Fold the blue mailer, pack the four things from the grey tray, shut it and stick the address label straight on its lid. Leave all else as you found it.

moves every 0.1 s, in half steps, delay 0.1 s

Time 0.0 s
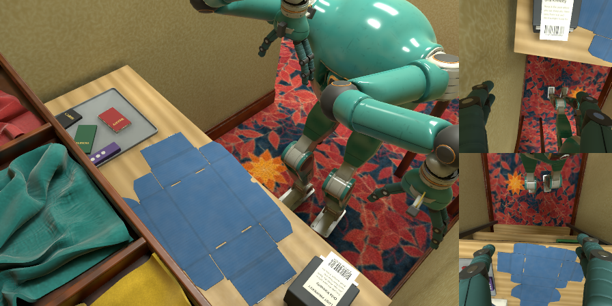C551 R538653455500600500573500432126t500425646i512574647m488574647e487630495 L598676358500600500426500567126t500575645i512426647m488426647e567650418

hold
R500494500 L500494500
R501480502e503478505 L500480500e502480503
R501464502498500501500e505460507 L501462502498500501500e505462504
R501450502e507450507 L501448502e508450504
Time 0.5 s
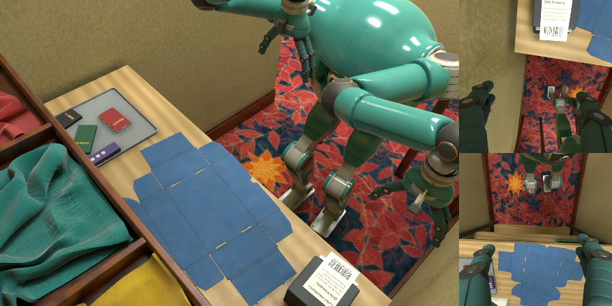C551 R538650455500600500573500432126t500425646i512574647m488574647e487628496 L598673358500600500426500567126t500575645i512426647m488426647e568649418

R503444500e509448506 L501442502e510448503
R503448500e509450506 L500446500e510450503
R500452500e507454507 L500452500e510452503
R498456501e507458510 L500460500e509458506
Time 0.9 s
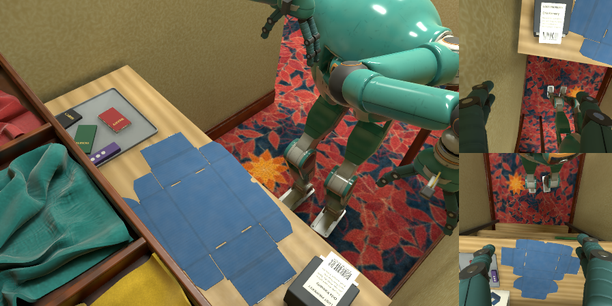C551 R538638455499600499573500432126t500425646i512574647m488574647e489617497 L598660358499600499426500567126t500575645i512426647m488426647e569637419

R500464500e506462508 L500464500e509464506
R499474498e504468509 L499474498e510468507
R498486497e503476510 Le509476509
R498500497502500499500 L499504498502500499500
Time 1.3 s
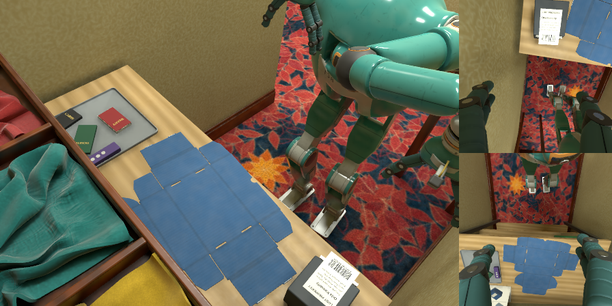C551 R538630455499600499573500432126t500425646i512574647m488574647e490608499 L598653358499600499426500567126t500575645i512426647m488426647e572629420

hold
hold
R501496502
R501498502
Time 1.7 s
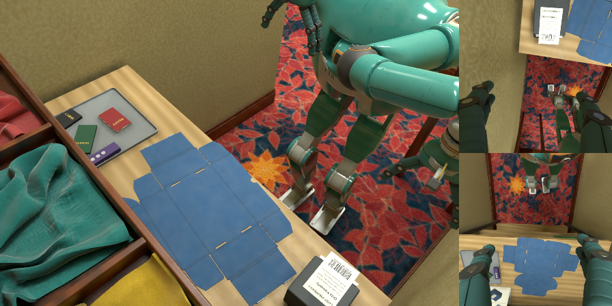C551 R538631454500600500573500432126t500425646i512574647m488574647e490607500 L598654357500600500426500567126t500575645i512426647m488426647e572628420

B500499500
B498494500
B496486500
B494478501
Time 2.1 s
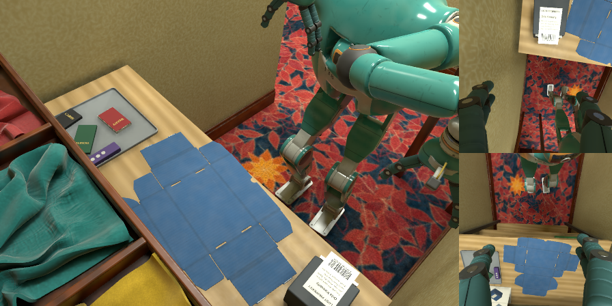C551 R537631455500600500573500432126t500425646i512574647m488574647e490607501 L597655358500600500426500567126t500575645i512426647m488426647e572628421

B493473501
B491469501
B491468501
B491469501
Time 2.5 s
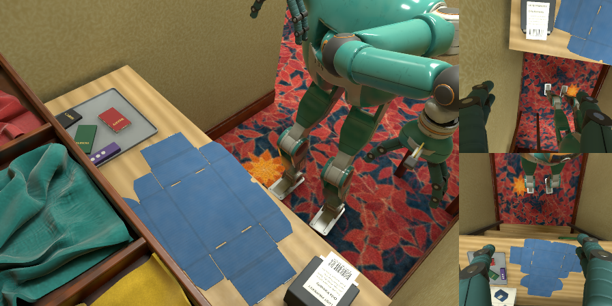C551 R530631466500600500573500432126t500425646i512574647m488574647e484607510 L590654370500600500425500567126t500575645i512426647m488426647e566628431

B492472500
B494477500
B496483500
B497490501
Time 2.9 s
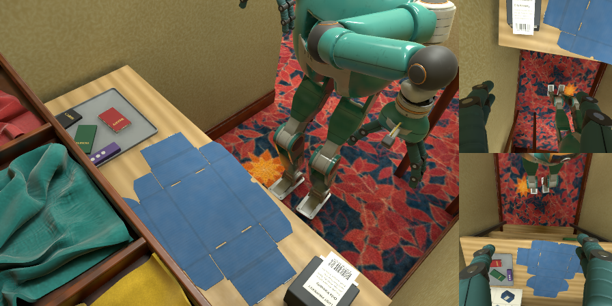C551 R524631477500600500574500432126t500425646i512574647m488574647e477607521 L584654380500600500425500567126t500575645i512426647m488426647e559628442

hold
hold
hold
hold
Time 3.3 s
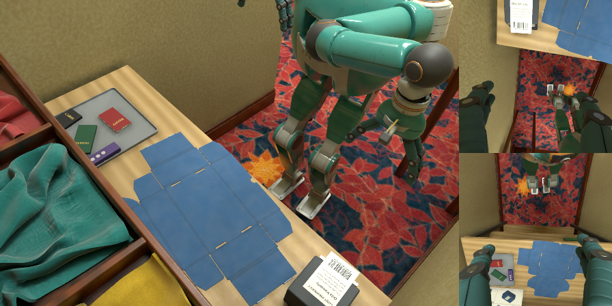C551 R523631478500600500574500432126t500425646i512574647m488574647e476607523 L584654381500600500425500566126t500575645i512426647m488426647e558628444

hold
hold
hold
hold
R499500498
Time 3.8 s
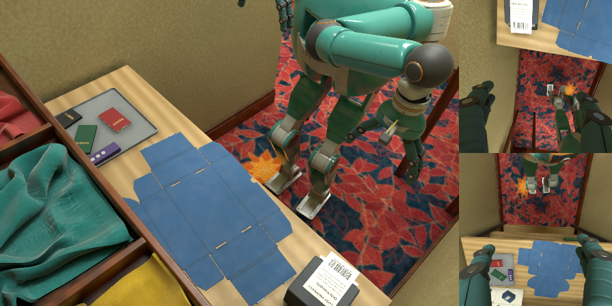C551 R523631478500600500574500432126t500425646i512574647m488574647e476607523 L584654381500600500425500566126t500575645i512426647m488426647e558628444

R496502491499506498500
R490506473497516495500
R481510452496528491500e497522490
R467518433494540487500e497534482
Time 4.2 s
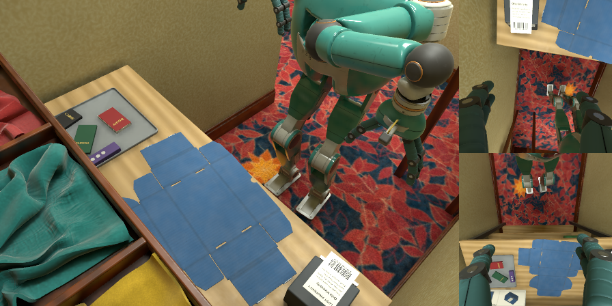C551 R522632474502600498568497426126t500425646i512574647m488574647e476608522 L584654381500600500425500566126t500575645i512426647m488426647e558628444

R453528416492552486500e496544481
R436542406492562486500e496550481
R419556403495570486500e498556480
R403576404498578487500e499564478
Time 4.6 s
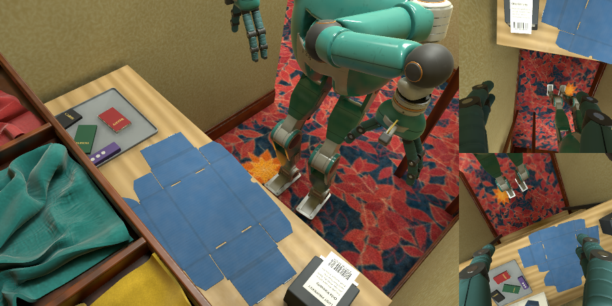C551 R510639455511599491531488406126t500425646i512574647m488574647e475617518 L584654381500600500425500566126t500575645i512426647m488426647e558628444

R388594415501582492500e500568483
R380612431504584495500e501568487
R378624452509582499500e503568490
R381630474511578502500e504566492
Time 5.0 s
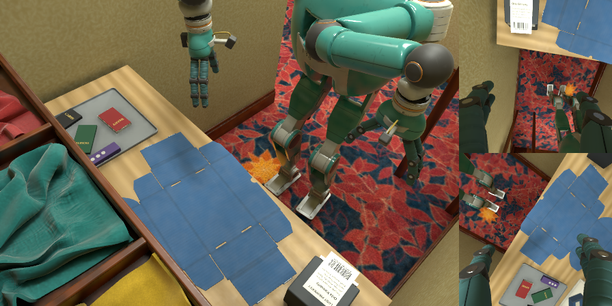C551 R485661438511599488470491405126t500425646i512574647m488574647e475631514 L584654381500600500425500566126t500575645i512426647m488426647e558628444

R393628495513570505500e507564495
R406618510515560507500e506556498
R425604519513548508500e504546499
R443582520510536507500e504536502
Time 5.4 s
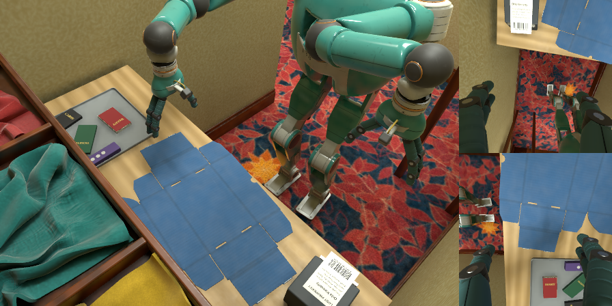C551 R463688439504600496429500430126t500425646i512574647m488574647e477644512 L583654381500600500425500566126t500575645i512426647m488426647e558628444

R463552517507526507500e504524502
R481530511505514504500
hold
hold
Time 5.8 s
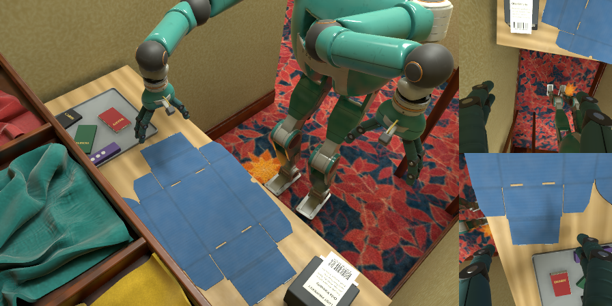C551 R456698442500600500418501442126t500425646i512574647m488574647e478650512 L584654381500600500425500566126t500575645i512426647m488426647e558628444

hold
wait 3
L499498498499502498500
L498496497496504498500
L497494495494506495500e498510501
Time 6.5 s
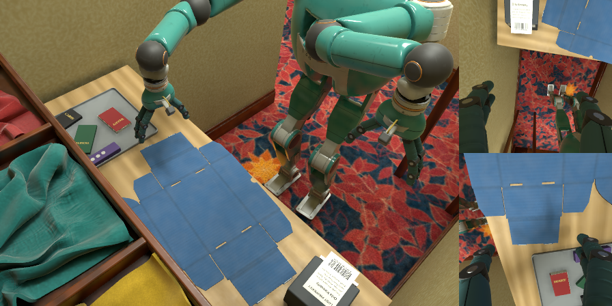C551 R456698442500600500419500442126t500425646i512574647m488574647e478650512 L583654381501600499426501567126t500575645i512426647m488426647e558628444

L497492495493508493500
L494490495493510493500e498516501
L491488494491512491500e498518501
L490488493490514490500e498520504
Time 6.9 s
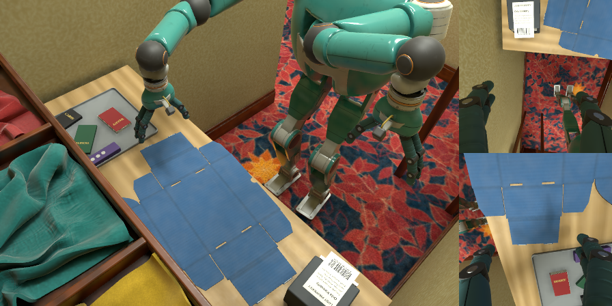C551 R456698442500600500419500442126t500425646i512574647m488574647e478650512 L582652380505600494431508572126t500575645i512426647m488426647e557630445

L487484492489516488500e498520504
L483482493488518486500e496522505
L478484493488520484500e496526508
L475482496487522482500e497528510
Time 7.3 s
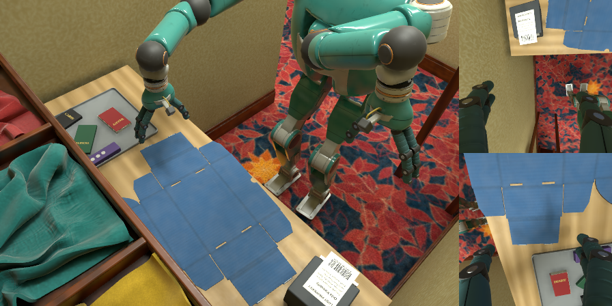C551 R457698442500600500419500442126t500425646i512574647m488574647e478650512 L579648378514598484442521579126t500575645i512426647m488426647e557635446

L470482496486526480500e498530511
L467484499485528479500e498534511
L460484502487530478500e496536512
L453486506487532475500e498536514
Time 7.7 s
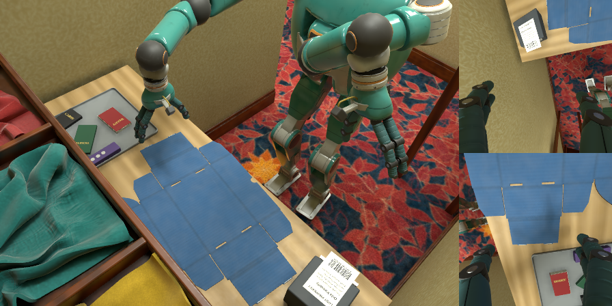C551 R456698442500600500419500442126t500425646i512574647m488574647e478650512 L573644377524592470463538585126t500575645i512426647m488426647e556642448

L449488511486534473500e499540516
L443490516488536472500e499538520
L436498521489536471500e501542519
L431500527490538468500e502542520
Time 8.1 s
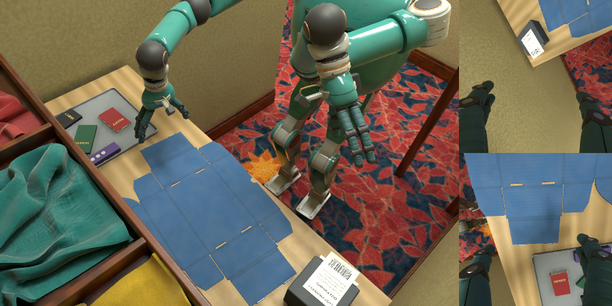C551 R456698442500600500419500442126t500425646i512574647m488574647e478650512 L561641379533582454495550586126t500575645i512426647m488426647e556650451

L428506534490540465500e503544525
L421512541492544464500e504546529
L416520544491546467500e507546527
L413534530496546483500e511540512
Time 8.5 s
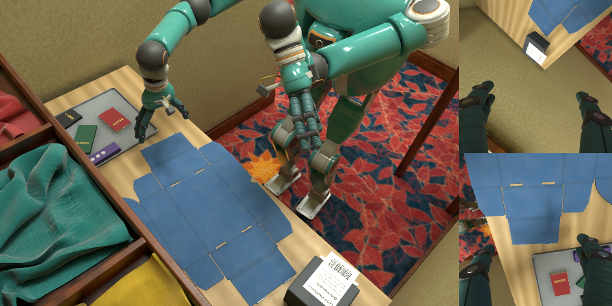C551 R456698442500600500419500442126t500425646i512574647m488574647e478650512 L544643387536569437535552578126t500575645i512426647m488426647e556660457

L420538508502540506500e514528492
L429538494509534520500e514518478
L434534493512532528500e514514475
L434534500515532528500e514516475
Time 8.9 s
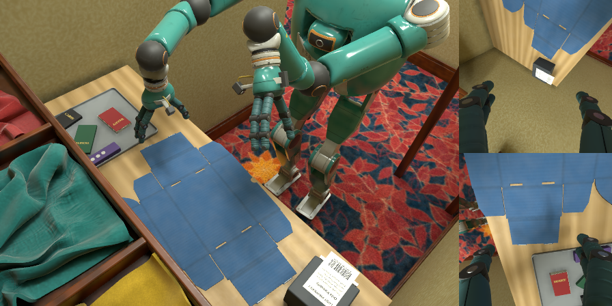C551 R456698442500600500419500442126t500425646i512574647m488574647e478650512 L527651389513571431555553565126t500575645i512426647m488426647e559666456

L435530509516530526500e516514474
L436532516517530525500e518516473
L438528524518532526500e519516475
L443528530522532524500e519518475
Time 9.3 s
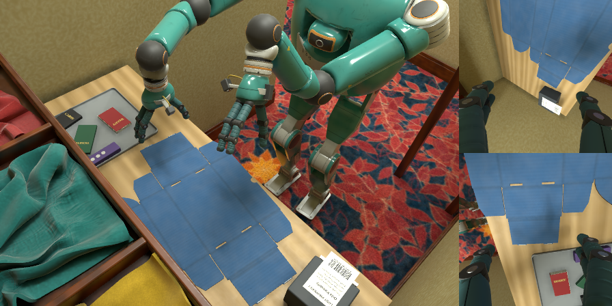C551 R456698442500600500419500442126t500425646i512574647m488574647e478650512 L511658392485578440559556558126t500575645i512426647m488426647e562669451

L449524539523532523500e520514473
L455524544527530520500e520514473
L461520549528530519500e520512473
L468522555530530518500e523514474
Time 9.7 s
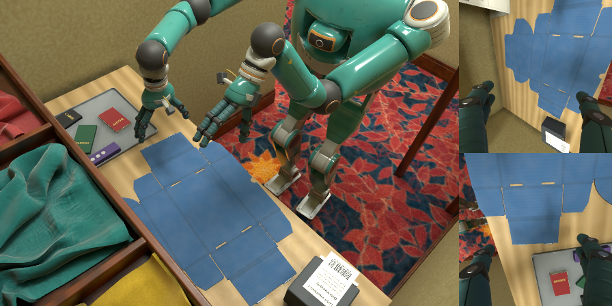C551 R456698442500600500419500442126t500425646i512574647m488574647e478650512 L500664401461583460564556553126t500575645i512426647m488426647e566673446

L474516560530528515500e524512475
L482514564531528512500e522512475
L491516567532528511500e523514477
L500512569535528507500e524512475
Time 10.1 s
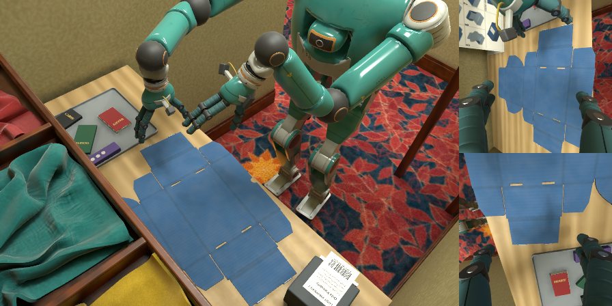C551 R456698442500600500419500442126t500425646i512574647m488574647e478650512 L494669416447584489571551549126t500575645i512426647m488426647e571676441

L507508569535528505500e523508477
L512508570534528503500e524510478
L520504569534526500500e524508478
L527502566535524497500e525508480
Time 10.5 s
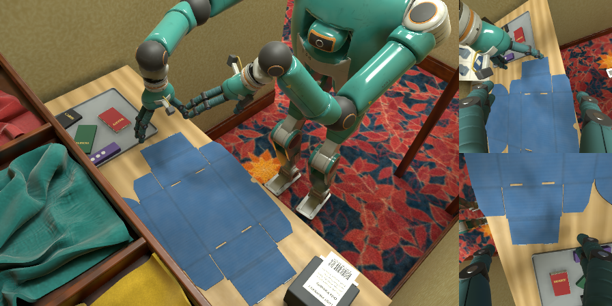C551 R456698442500600500419500442126t500425646i512574647m488574647e478650512 L496672433446582520579541545126t500575645i512426647m488426647e576678436

L534498562533524499500e525508480
L537494542524520500500e533504467
L532494504501512504500e543494450
L525492465481502511500e551482440
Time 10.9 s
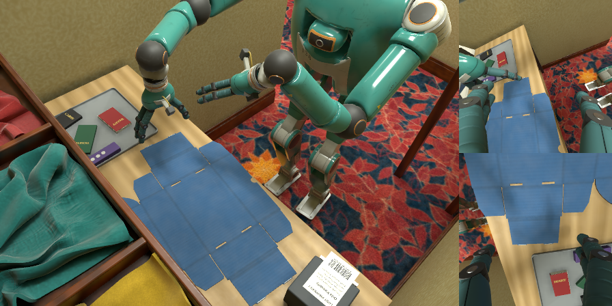C551 R456698442500600500419500442126t500425646i512574647m488574647e478650512 L503673444452577543587532538126t500575645i512426647m488426647e582680431

L519492450470498514500e553476440
L518498453469500512500e554476448
L517500458471502511500e553476453
L521504463473502510500e552476456
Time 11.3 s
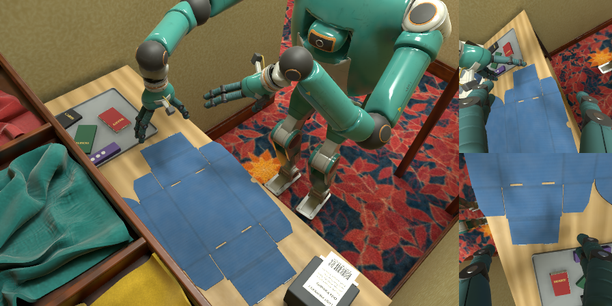C551 R456698442500600500419500442126t500425646i512574647m488574647e478650512 L507672435445580526583547529126t500575645i512426647m488426647e593676419

L522506469476502507500e551476461
L522508472477502506500e547476467
L523508477479504505500e544476472
L521512481482506503500e540478477
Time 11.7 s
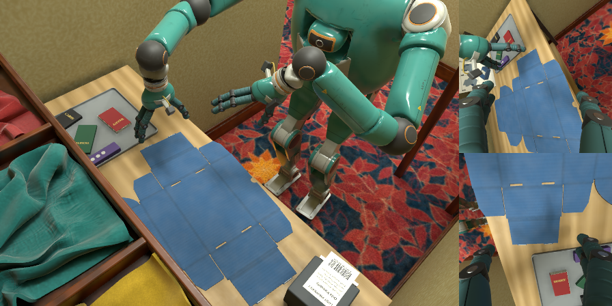C551 R456698442500600500419500442126t500425646i512574647m488574647e478650512 L512673428441580512581556518126t500575645i512426647m488426647e604671410

L520510483484506502500e538476481
L521510485486504500500e536478482
L521512488487504499500e533482484
L517510490490504500500e528484488
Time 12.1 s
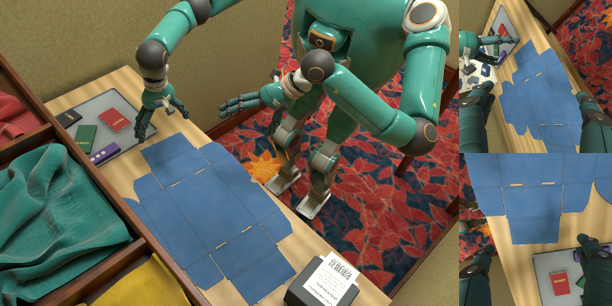C551 R456698442500600500419500442126t500425646i512574647m488574647e478650512 L516676424441581504581559508126t500575645i512426647m488426647e613666406

L516508491493502500500e525486490
L514508492493502500500e521488492
L511506495494502499500e515490494
L507502495496502501500e512492496
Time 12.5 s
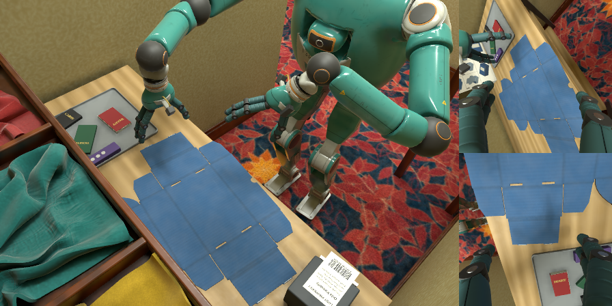C551 R456698442500600500419500442126t500425646i512574647m488574647e478650512 L520678422441581500581559502126t500575645i512426647m488426647e619663403

L506504498497502500500e508496497
hold
hold
hold
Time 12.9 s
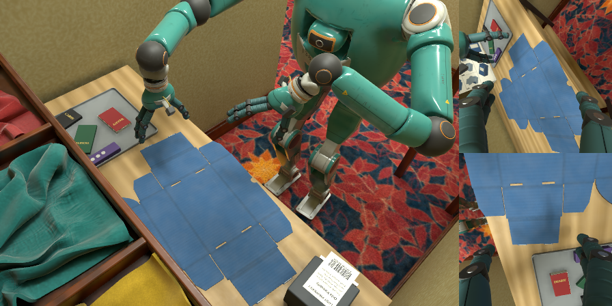C551 R456698442500600500419500442126t500425646i512574647m488574647e478650512 L521678422441581500581559500126t500575645i512426647m488426647e620662403

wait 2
Lt500503499i500497499m500497499
Lt500512493i500488494m500488494
Lt500521486i500479487m500479487
Lt500523482i500476484m500476484
Lt500517486i500482487m500482487
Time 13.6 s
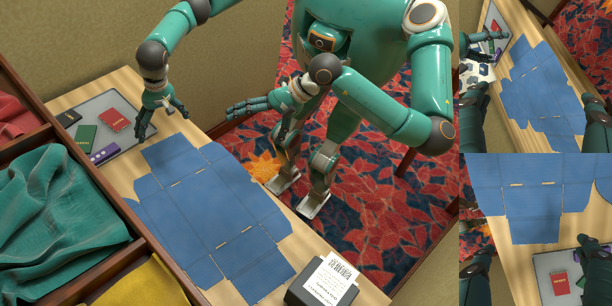C551 R456698442500600500419500442126t500425646i512574647m488574647e478650512 L521678422441581500581559500126t500586640i512416642m488416642e620662403

hold
hold
hold
Li500499499m500499499
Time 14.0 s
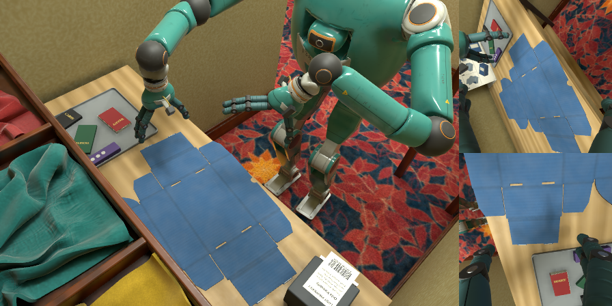C551 R456698442500600500419500442126t500425646i512574647m488574647e478650512 L521678422441581500581559500126t500602626i512399629m488399629e620662403

Rt500497498i500504498m500504498
Rt500488493i500512494m500512494
Rt500479486i500522487m500522487
Rt500477482i500524484m500524484
Rt500483486i500518487m500518487
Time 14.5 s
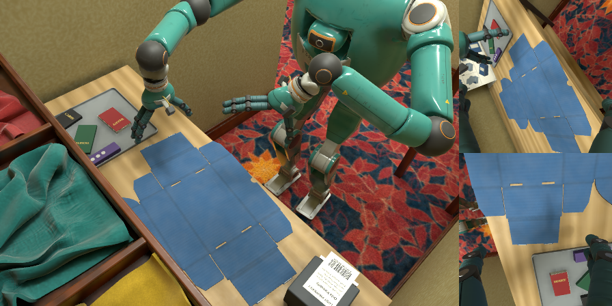C551 R456698442500600500419500442126t500411637i512588639m488588639e478650512 L521678422441581500581559500126t500602626i512399629m488399629e620662403

hold
hold
hold
hold
E502513
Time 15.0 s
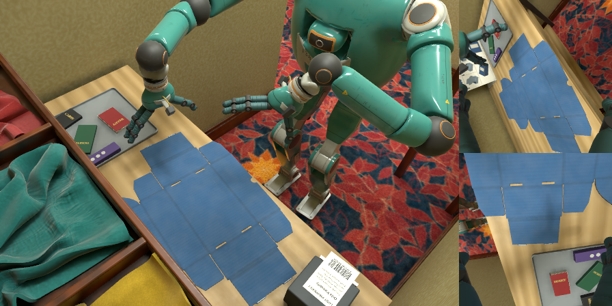C551 R456698442500600500419500442126t500398626i512602629m488602629e478650512 L521678422441581500581559500126t500602626i512399629m488399629e620662403

E504534
E507552
E507552
hold
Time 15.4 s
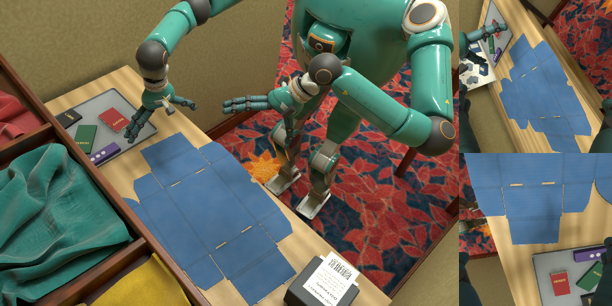C551 R456698442500600500419500442126t500398626i512602629m488602629e478650512 L521678422441581500581559500126t500602626i512399629m488399629e620662403

hold
hold
hold
hold
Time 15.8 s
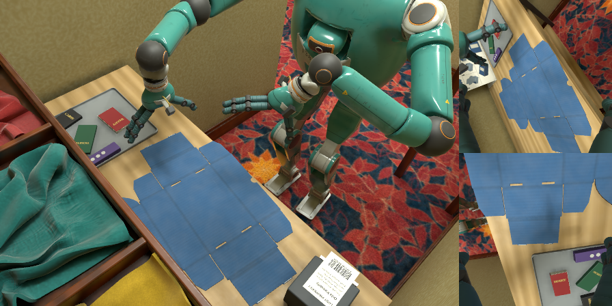C551 R456698442500600500419500442126t500398626i512602629m488602629e478650512 L521678422441581500581559500126t500602626i512399629m488399629e620662403

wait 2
R501530502t500507506i500492505m500492505 L534534490t500493506i500508505m500508505
R503560505t500512510i500487508m500487508 L568566479t500488510i500513509m500513509
R506574506t500512510i500487508m500487508 L582580475501500497500t500488510i500513509m500513509
R505564504t500512509i500488508m500488508 L574570478t500486510i500511507m500511507
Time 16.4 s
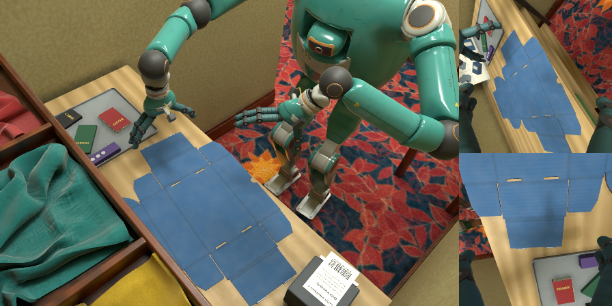C551 R457706443500600501419500442126t500406632i512593635m488593635e478654513 L530687419442581500581558501126t500595633i512407635m488407635e630665403

R501540504t500507504i500495502m500495502 L544544487t500486509i500509505m500509505
R499514503t500503502i500498502m500498502 L515516497t500487508i500515508m500515508
R498500501500500500500t500504503i500496502m500496502 Lt500489506
R500502500t500513506i500489505m500489505 Lt500491503i500510505m500510505
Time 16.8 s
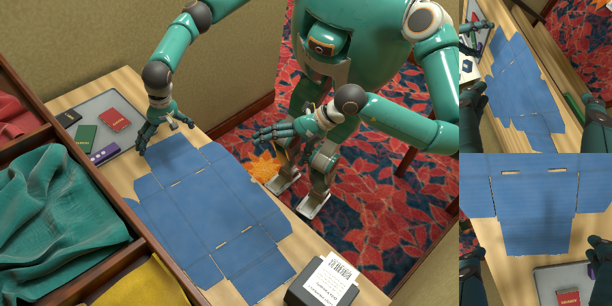C551 R457713443500600500419500442126t500414638i512586639m488586639e479658514 L538695416442582500581558500126t500579643i512421643m488421643e643668405

Rt500500501i500499501m500499501 Lt500492502i500509502m500509502
Rt500508503i500494503m500494503 Li500514501m500514501
Rt500495498i500506498m500506498 Lt500497500i500513500m500513500
Rt500496498i500503499m500503499 Lt500496500i500512500m500512500
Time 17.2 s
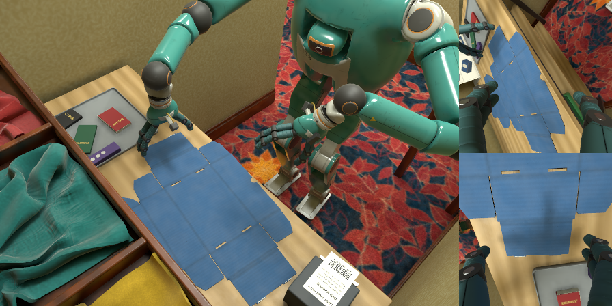C551 R457714443500600501419500442126t500421642i512580642m488580642e479658514 L538695416442582500582558500117t500570646i512435647m488435647e643668405

Lt500490500i500512500m500512500
Lt500490500i500512500m500512500
Lt500491500i500512500m500512500
Lt500492500i500512500m500512500
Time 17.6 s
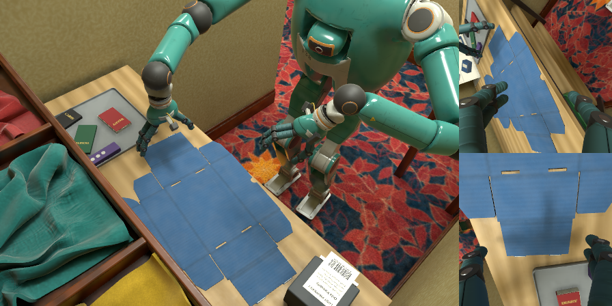C551 R457714443500600501419500442126t500415640i512584641m488584641e479658514 L538695416442582500582558500093t500560646i512450647m488450647e643668405

Lt500492500i500511500m500511500
Lt500491499i500505500m500505500
Lt500490499i500504500m500504500
Lt500489500
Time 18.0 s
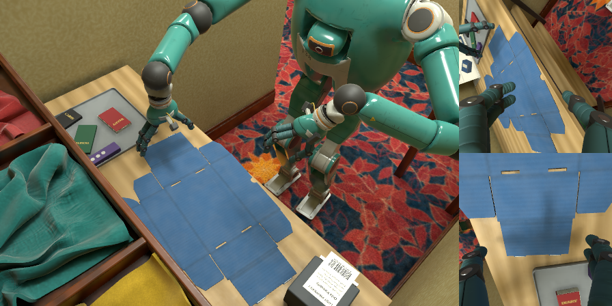C551 R457714443500600501419500442126t500415640i512584641m488584641e479658514 L538695416442582500582558500073t500551646i512460647m488460647e643668405

Lt500490500
Lt500497500i500505499m500505499
R500502500 Lt500499500i500501500m500501500
R498526501 Lt500496500i500503500m500503500
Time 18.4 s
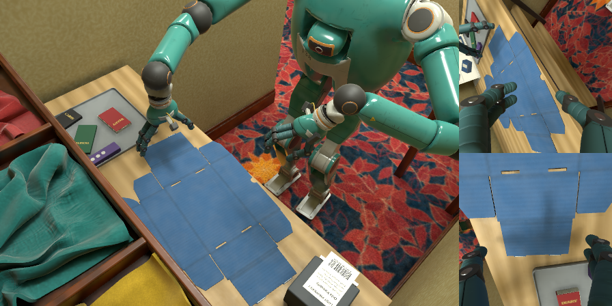C551 R457714443500600501419500442126t500415640i512584641m488584641e479658514 L538695416442582500582558500061t500541645i512464646m488464646e643668405

R498556501 Lt500497500i500498500m500498500
R501558502 Li500499500m500499500
R502538499
R500518500
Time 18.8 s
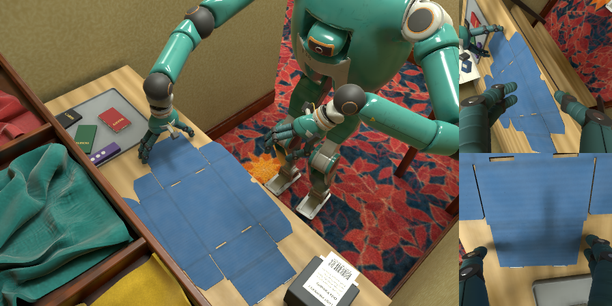C551 R457723443500600501419501442126t500415640i512584641m488584641e480662513 L538695416442582500582558501059t500539645i512463646m488463646e643668405

hold
hold
Rt500504503i500497502m500497502
Rt500513506i500488506m500488506
Rt500514506i500487506m500487506
